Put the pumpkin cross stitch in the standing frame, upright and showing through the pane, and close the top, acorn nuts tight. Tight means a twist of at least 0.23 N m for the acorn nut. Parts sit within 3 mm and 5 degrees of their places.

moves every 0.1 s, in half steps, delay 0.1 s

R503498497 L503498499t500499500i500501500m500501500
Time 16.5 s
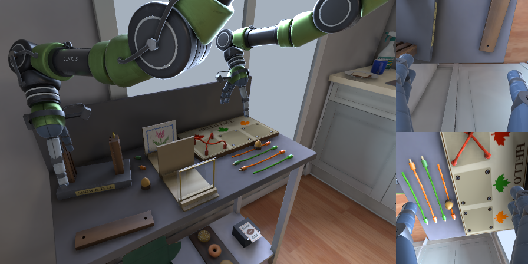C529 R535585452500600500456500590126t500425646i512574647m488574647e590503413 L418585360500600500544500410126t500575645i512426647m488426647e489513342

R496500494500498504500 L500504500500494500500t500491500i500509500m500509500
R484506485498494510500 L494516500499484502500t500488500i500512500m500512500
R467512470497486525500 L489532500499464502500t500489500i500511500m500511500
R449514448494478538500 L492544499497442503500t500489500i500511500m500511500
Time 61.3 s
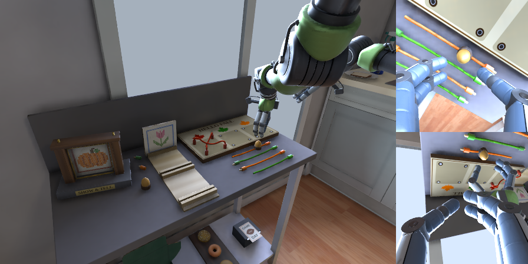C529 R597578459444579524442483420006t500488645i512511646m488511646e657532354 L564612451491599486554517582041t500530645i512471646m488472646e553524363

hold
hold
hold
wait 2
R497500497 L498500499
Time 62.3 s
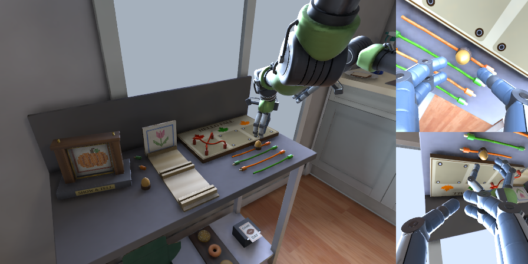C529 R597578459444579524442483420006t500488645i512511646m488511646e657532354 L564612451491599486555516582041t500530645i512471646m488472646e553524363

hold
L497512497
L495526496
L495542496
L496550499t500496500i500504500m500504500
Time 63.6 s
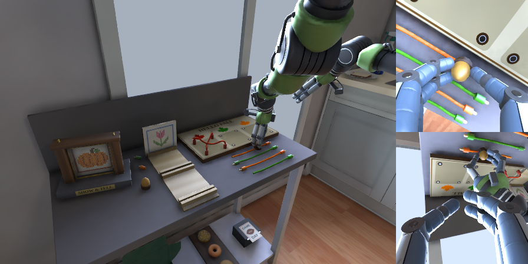C529 R597578459444579524442483420006t500488645i512511646m488511646e657532354 L563624451491599486555516582021t500519646i512481647m488481646e553520370

Li500501500m500501500
Lt500486494i500511496m500510496
Lt500474487i500521491m500519492
Lt500471484i500524489m500522490
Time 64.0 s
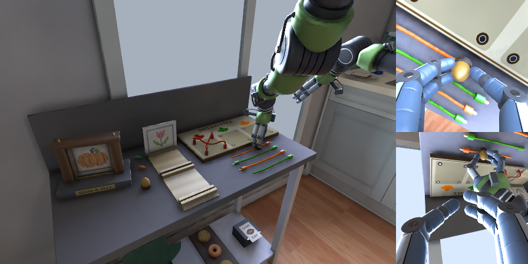C529 R597578459444579524442483420006t500488645i512511646m488511646e657532354 L563624451491599486555516582017t500517645i512482646m488483646e553520370

Lm500522490
Li500524489m500523490
L501490498i500525489
L501478498t500473485m500524489
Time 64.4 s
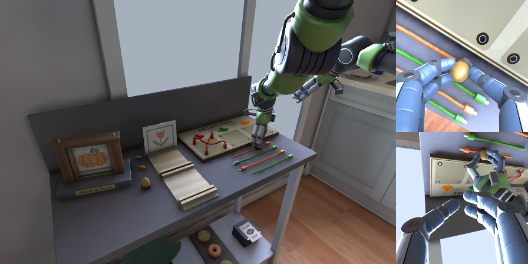C529 R597578459444579524442483420006t500488645i512511646m488511646e657532354 L563624450491599486555516582015t500515644i512483646m488483646e553520370

L501466498t500472485i500526488m500525489
L501458498t500472484m500525488
L499464497t500471484i500527487m500526488
Lt500471483
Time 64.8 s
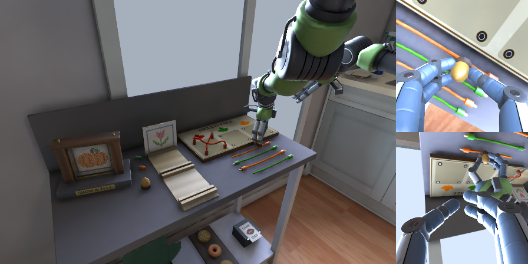C529 R597578459444579524442483420006t500488645i512511646m488511646e657532354 L563619451491599487555516582015t500515644i512483646m488483646e553522367

L499490497
hold
hold
hold
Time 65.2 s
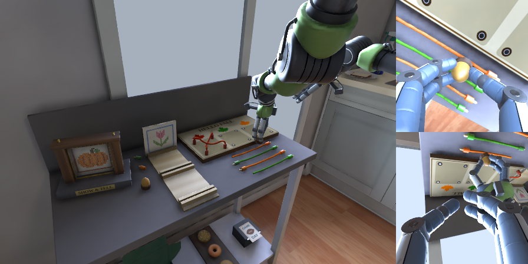C529 R597578459444579524442483420006t500488645i512511646m488511646e657532354 L563617451491599486555516582013t500515643i512484646m488484646e553523365

R494510500 L500484506500498500500
R486526503 L498464516500492500500
R474554507 L496432533500484500500
R463580512502502501500 L495404547500476500500
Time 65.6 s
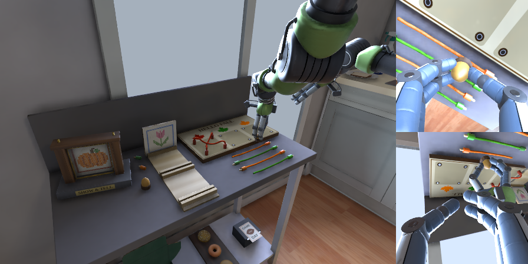C529 R595582459444579524442483420006t500488645i512511646m488511646e656532356 L563613453492599486552516584014t500515643i512484646m488484646e553523366

R453604516 L494378560500468500500
R446620518 L494362566500464500500
R446618518 L492360565500462500500
R451608515 L492370559498466499500
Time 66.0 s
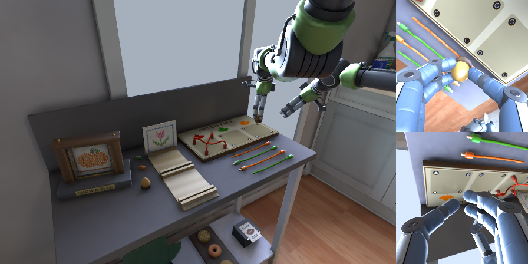C529 R588598462444579525441483421006t500488645i512511646m488511646e653532361 L562594462495599485537516592014t500515643i512484646m488484646e553521368

R461582511 L495396547498472499500
R472558506 L497426531500480500500t500471485m500526487
R485530501 L499458514
R494512498
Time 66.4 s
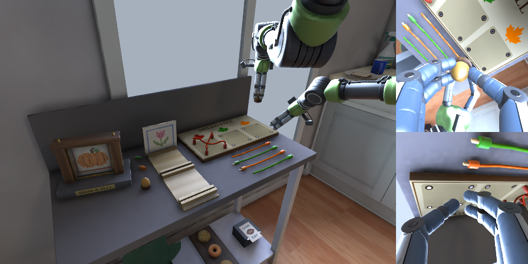C529 R581612464444579525441483421006t500488645i512511646m488511646e647531370 L560578470497599484522516596014t500515644i512484646m488484646e553517375

hold
L501496498
hold
hold
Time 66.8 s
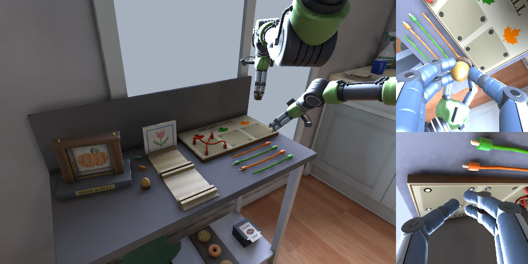C529 R581613464444579525441483421006t500488645i512511646m488511646e646530371 L561577470497599484521516596015t500515644i512484646m488484646e553517376

B500502501
L501500498 B499508503
B499518506
R497498497 L495498496500500500500 B498528510
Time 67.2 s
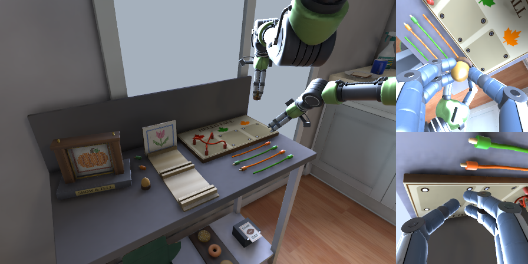C529 R578613463443579524442482420006t500488645i512511646m488511646e643530370 L557577469497599484521516596015t500515644i512484646m488484646e550517374

L490498494 B497537514
B496545517
B496552519
B496558521
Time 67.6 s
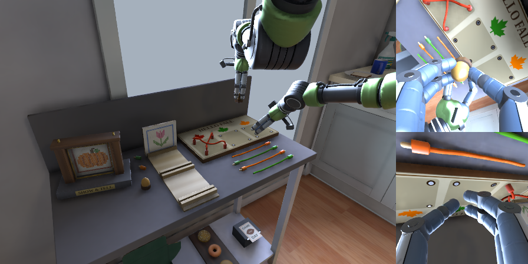C529 R557613456442579522445483418006t500488645i512511646m488511646e629530366 L536577461498599484517516597015t500515644i512484646m488484646e536517367

Lt500471485m500527486 B495562523
B494566524
B494568525
B494568525
